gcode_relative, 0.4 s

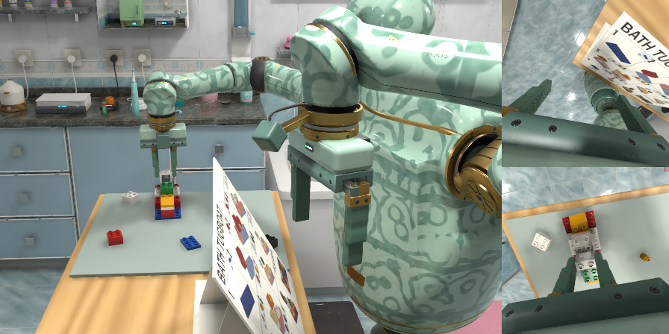R 394 -512 101, -2 -3 -100, -97 26 1, 31. L 405 295 314, -1 0 -100, 0 -100 0, 110. Base. Camera 717 816 619, -36 -86 -35, -92 39 0

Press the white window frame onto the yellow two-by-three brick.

T1 G91 G1 X0.2 Y-0.6 Z-7.7 A0.0 B0.0 C0.0 S19.5
